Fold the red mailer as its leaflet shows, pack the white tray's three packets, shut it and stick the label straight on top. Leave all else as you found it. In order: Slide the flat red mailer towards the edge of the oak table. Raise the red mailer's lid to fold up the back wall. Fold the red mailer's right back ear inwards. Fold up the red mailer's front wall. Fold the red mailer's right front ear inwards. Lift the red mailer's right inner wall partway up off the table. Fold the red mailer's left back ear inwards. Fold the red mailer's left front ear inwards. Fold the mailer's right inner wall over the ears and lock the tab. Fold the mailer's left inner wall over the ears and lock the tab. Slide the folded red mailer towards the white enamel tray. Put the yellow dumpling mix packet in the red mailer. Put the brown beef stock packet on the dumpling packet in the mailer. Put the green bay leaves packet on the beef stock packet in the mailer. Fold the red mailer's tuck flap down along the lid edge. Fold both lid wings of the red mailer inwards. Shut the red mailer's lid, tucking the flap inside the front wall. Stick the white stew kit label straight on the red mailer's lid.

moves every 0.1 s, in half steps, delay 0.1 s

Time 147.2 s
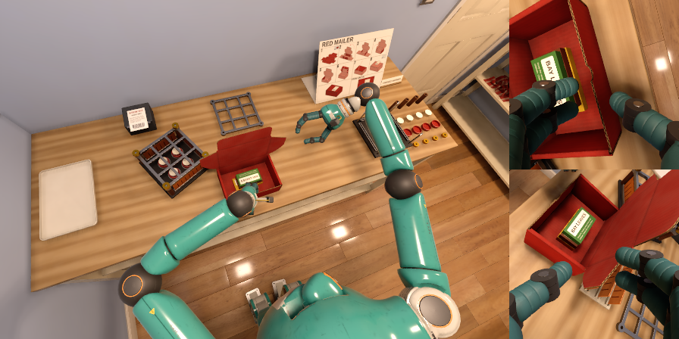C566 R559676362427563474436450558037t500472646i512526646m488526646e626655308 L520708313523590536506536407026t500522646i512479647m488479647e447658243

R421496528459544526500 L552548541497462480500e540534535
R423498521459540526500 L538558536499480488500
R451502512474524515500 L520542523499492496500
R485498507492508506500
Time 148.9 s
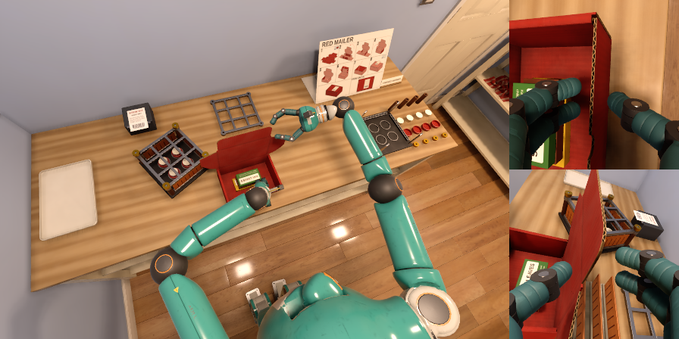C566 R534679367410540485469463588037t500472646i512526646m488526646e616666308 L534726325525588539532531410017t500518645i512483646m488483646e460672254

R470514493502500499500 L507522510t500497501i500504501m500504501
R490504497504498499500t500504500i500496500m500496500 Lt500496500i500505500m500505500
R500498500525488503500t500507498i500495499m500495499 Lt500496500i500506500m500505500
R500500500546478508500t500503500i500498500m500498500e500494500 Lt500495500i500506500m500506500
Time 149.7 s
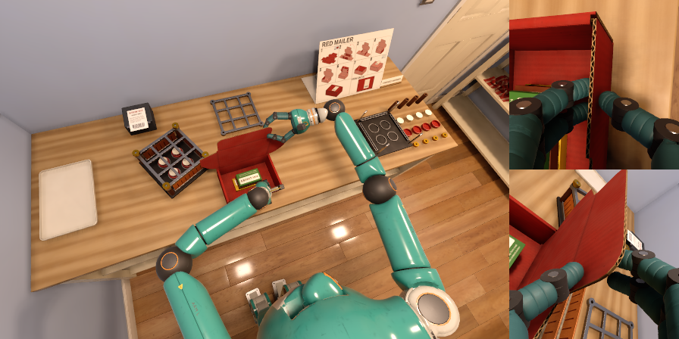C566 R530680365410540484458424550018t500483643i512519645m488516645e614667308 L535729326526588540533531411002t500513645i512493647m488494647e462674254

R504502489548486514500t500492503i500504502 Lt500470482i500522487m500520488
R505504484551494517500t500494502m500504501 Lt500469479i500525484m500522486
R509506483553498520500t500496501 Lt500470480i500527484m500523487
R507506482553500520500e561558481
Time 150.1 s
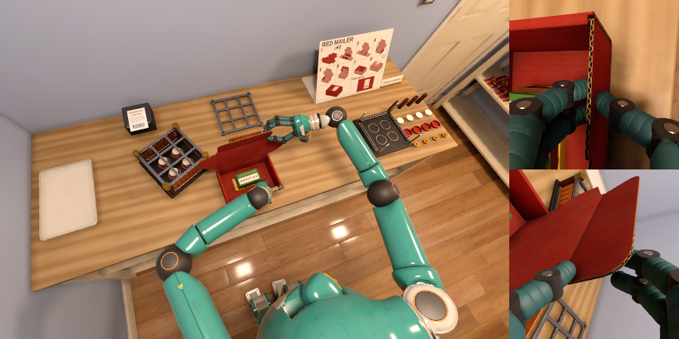C566 R531681363407535491464409519032t500475646i512525648m488522646e622674307 L535729326526588540533531411000t500508644i512494647m488496645e462674254

R505510484552500518500t500499500i500498499 Lt500471481i500527484
R506512485552500518500t500501500i500497499
R505516486553500520500i500496499
R503518488555498519500i500495498
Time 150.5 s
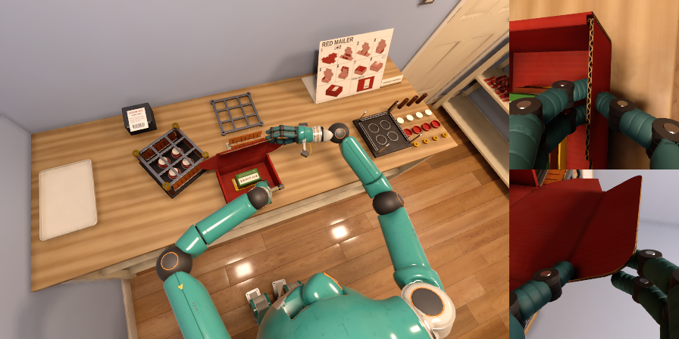C566 R532682359402520504479405477033t500474646i512526648m488522646e634690301 L535729326526588540533531411000t500508644i512494647m488496645e462674254

R503520490555498519500t500502499i500494498
R501520492552500518500i500493498
R502522493552500518500t500502499i500496498
R501524494553500517500t500505499i500494499m500497500e480550470
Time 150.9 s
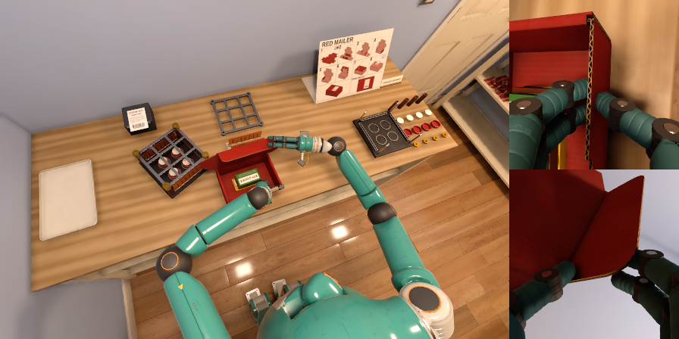C566 R533685357400506508491417446033t500475646i512527647m488522646e634700296 L535729326526588540533531411000t500508644i512494647m488496645e462674254

R499526496552500518500t500509498i500491498m500494499e472546473
R499522496545498516500t500513496i500487497m500491497 Lt500477487i500521488m500517490
R497508500508500504500t500511496 Lt500492497i500508497m500506498
R498490504468500491500t500506498i500489497m500497499 Lt500501500i500499500m500499500
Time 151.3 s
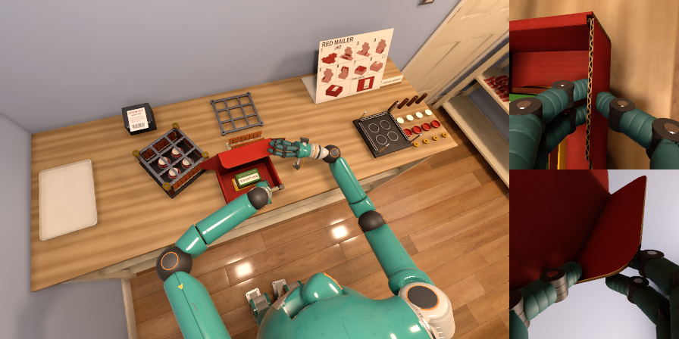C566 R533689356401491507500438421022t500482644i512526647m488516645e629710290 L535729326526588540533531411000t500509644i512494647m488496645e462674254

R499484506449500486500t500501500i500492499m500501501 Lt500502500i500498500m500498500
R499484506446502486500i500495499 Lt500503499i500497499m500497499
R498486504445502487500t500501500i500499500m500501500 Lt500503499i500497499m500497499
R498488504443502491500t500500499i500502500m500500499e518454524 L498496497t500504500i500494499m500493500
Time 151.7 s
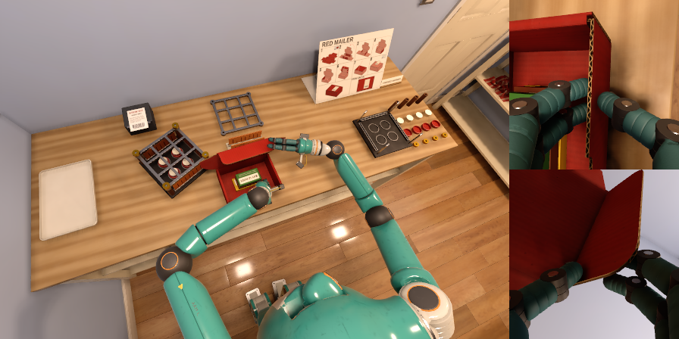C566 R533686358401504510491414450021t500481644i512524647m488515645e633704294 L535729326526588540533531411003t500512644i512490647m488493645e462674254

R498490504441502492500t500499499i500503500m500501499 L489470486501502502500t500510501i500489500m500487501
R498492504440502491500t500497500i500504500m500503500 L478444474504508505500t500506501i500494500m500492501
R498492504438504492500t500497500i500504500m500504500 L461444472511526514500t500512501i500488500m500487501
R498492507440504493500 L446456476520544523500t500513501i500486501m500485501
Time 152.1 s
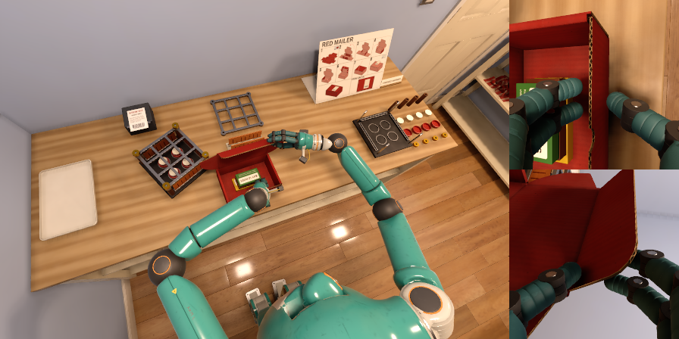C566 R532684358402516507484401499026t500479644i512528647m488517644e636692299 L530720321525587542523537410024t500521645i512480646m488481646e456668250

R498494507440504493500t500497500m500504500 L441466479523552527500i500488500e449460456
R504494505444506492500t500496501i500498500m500505502 L443468481525552529500e452460454
R530490503466504495500t500496502i500497500m500506502 L444468482526552528500
R554488502492498499500t500492502i500501500m500509502 L444470482525554526500
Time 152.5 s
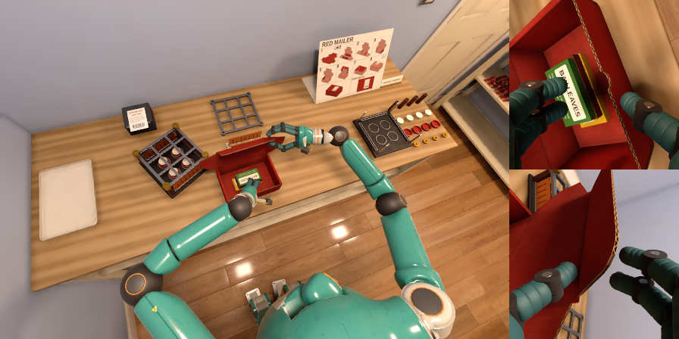C566 R535682359403523503480409536033t500475645i512528647m488523645e637686302 L517712317525584549479554419046t500532646i512469646m488469647e445660240

R561488504516490495500t500492501i500504500m500509501 L444470482525554529500
R555490506534482489500 L444468482525552529500
R544494509545476486500 L441470485525552529500
R536498510551474484500 L440472491525552529500
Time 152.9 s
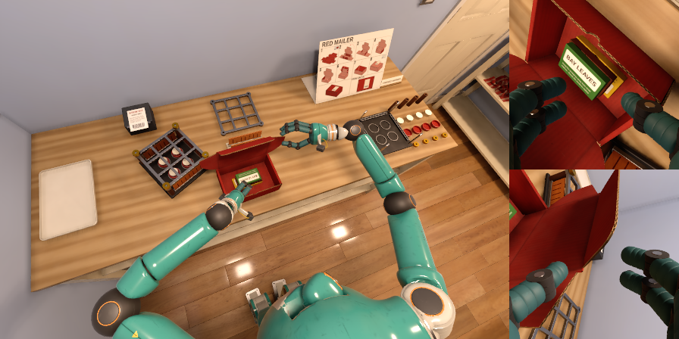C566 R547681361404529496471405512046t500468646i512531647m488531646e641683302 L504705314529579554439558447046t500532646i512469646m488468647e436654227

R533500510553472484500e494464512 L439472496525552529500
R534498512553472484500e496462511 L440474503525552529500
R531500511551472484500e493466510 L441478512523550527500
R527504512551474484500 L443482521522548526500
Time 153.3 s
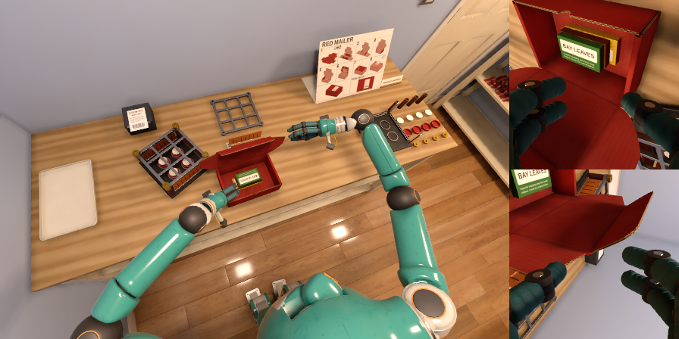C566 R554681363410543491462413468047t500467646i512532647m488531646e640675304 L491700315534575556414549486046t500532646i512469646m488468647e432651217

R524508515552474483500 L443486531521546524500
R518508514552474483500 L442484542521544524500
R513514513548476484500 L441488548522544526500
R510518513546480485500 L440490551522546526500
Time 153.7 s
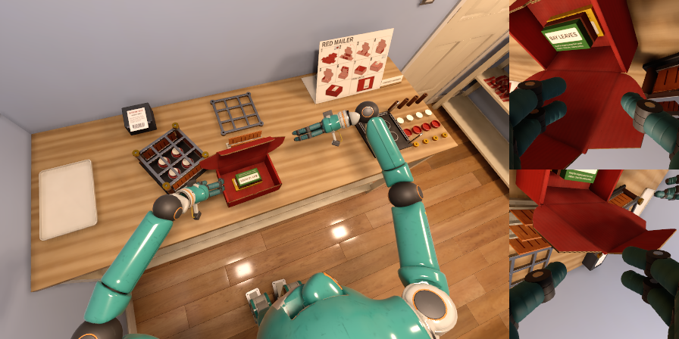C566 R559684366418557493463438431047t500467646i512532647m488531646e638671306 L478696324541572556409533524047t500532646i512469646m488468647e432654219

R505520514545480486500 L440490551522546526500
R502522516543480484500 L440490551522544526500
R498524517545480483500 L439490552522544526500
R497526515546480485500 L443490551521542524500
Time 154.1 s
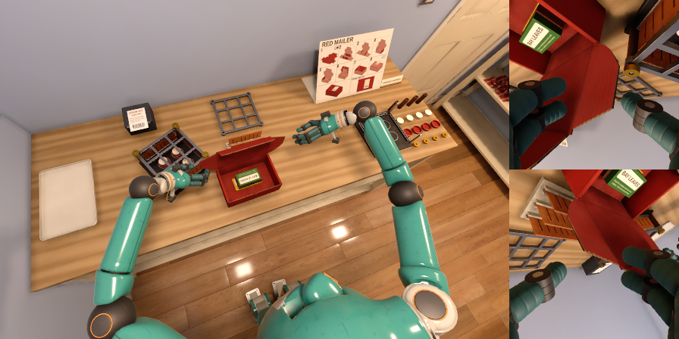C566 R560688369424566501469465412047t500467646i512532647m488531646e638670306 L467694334546571553417513554047t500532646i512469646m488468647e435659226

R499528516545480486500 L466494531514526515500
R499524516542482486500 L487498510
R499512508526488491500
R498504501
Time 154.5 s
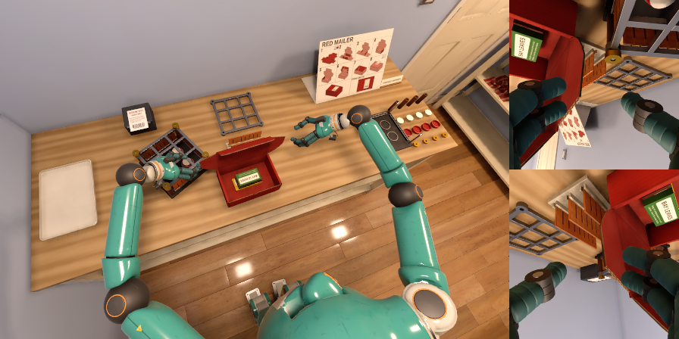C566 R560693373431571512481499402047t500467646i512532647m488531646e639672305 L461693339549571551426501568047t500532646i512469646m488468647e440660235

hold
hold
R483516498504498502500t500504500i500496500m500497500
R465532497508494504500i500497500m500498500 L504504502t500496500i500504500m500505500e499494498
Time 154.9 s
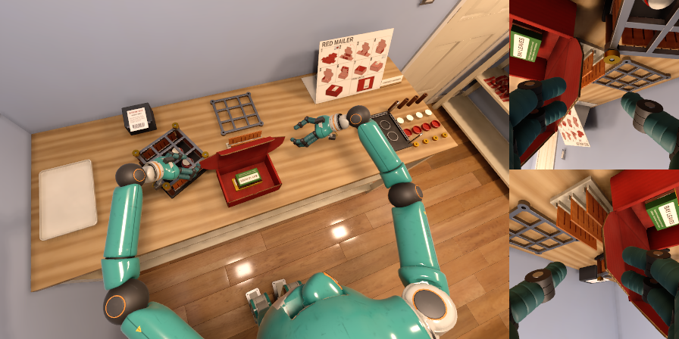C566 R558695373431571513482500402046t500468646i512531647m488531646e638673305 L461693339548571552426501567047t500532646i512469646m488468647e440660234

R459538496505494504500i500497500m500497500e483518501 L522526509504498502500t500495500i500510500
R463534498504496502500t500505500i500495500m500495500 L539546515510496503500t500495500i500506500m500506500
R466530495t500505500i500495500 L546552518507498502500t500495500i500505500m500506500
R471530492501498502500t500505500i500495500m500495500 L541546517504500502500t500495500i500505500m500506500
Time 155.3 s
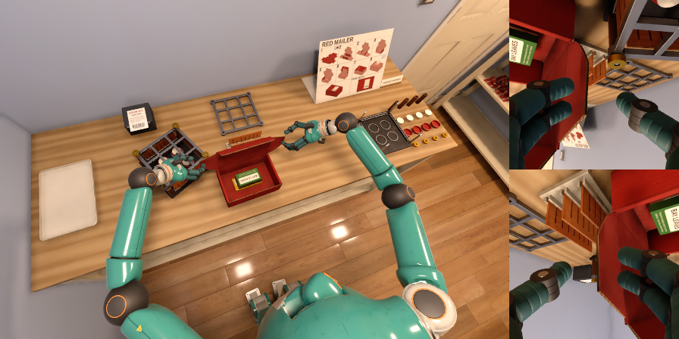C566 R550703371429569512486503401035t500474646i512526647m488526646e634677305 L468701342546569555425497566034t500527646i512476646m488475647e440664234

R481520495t500505500i500495500m500495500 L527528512t500495500m500506500
R490512497t500505500i500495500m500495500 L514516505t500495500i500505500m500506500
R496506498t500505500i500495500m500495500 L504506502t500495500i500505500m500506500
Rt500505500i500495500m500495500 Lt500495500i500505500m500506500
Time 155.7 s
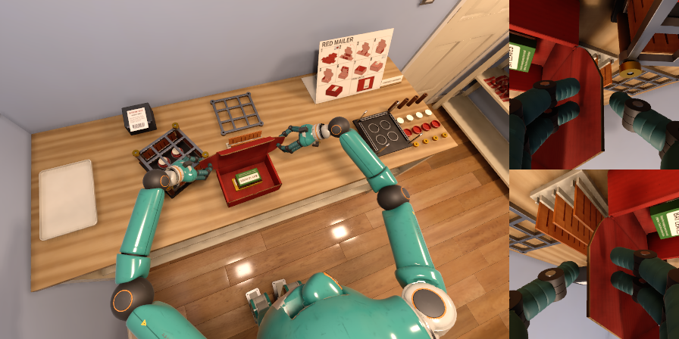C566 R547706371428569512486504401024t500480646i512520647m488520646e633679305 L472706343546569556425496566022t500520646i512481646m488482647e441666235

Rt500505500i500495500m500495500 Lt500495500i500505500m500506500
Rt500505500i500495500m500495500 Lt500495500i500505500m500506500
Rt500505500i500494500m500495500 Lt500495500i500505500m500506499
Rt500505500i500494500m500495500 Lt500495500i500505500m500501499
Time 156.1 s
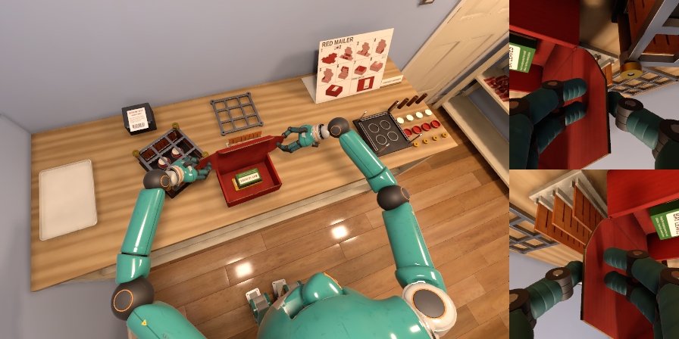C566 R547706371428569512486504401013t500485646i512515647m488515646e633679305 L472706343546569556425496566011t500515646i512486647m488487647e441666235

Rt500505500i500494500m500495500 Lt500495500i500505500
Rt500505500i500494500m500495500 Lt500499500i500505500
Rt500501500i500494500m500499500 Lt500501500i500505500
Rt500502499i500498499m500498499 Lt500498500i500501500
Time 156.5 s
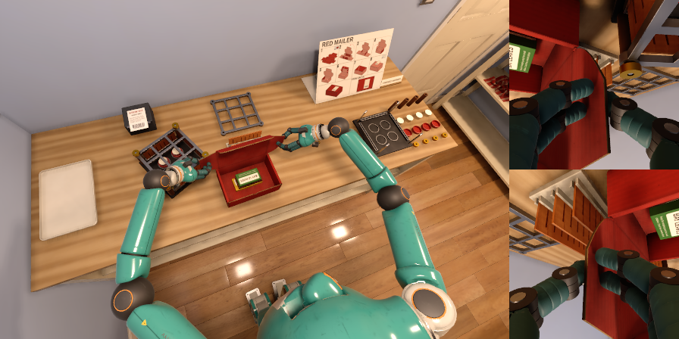C566 R547706371428569512486504401003t500489646i512507647m488512647e633679305 L472706343546569556425496566005t500512646i512493647m488486647e441666235

Rt500506497i500497498m500495498 Lt500493498i500502499m500504499
Rt500511495i500495497m500492497 Lt500489496i500504497m500507498
Rt500511495i500494497m500491497 Lt500489495i500507497m500509497
Ri500494497m500490496 Li500507497
